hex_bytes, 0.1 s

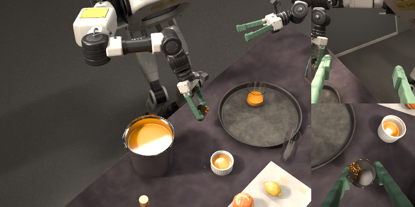R 88 1477 1130, 37 81 -45, -43 -28 -86, 42. L 290 1381 1484, -96 19 -22, -12 43 89, 124. Camera 1585, -5 78 63, 100 7 0

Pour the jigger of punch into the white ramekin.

7AF79C7D38368308DAB6A800800800800800800000
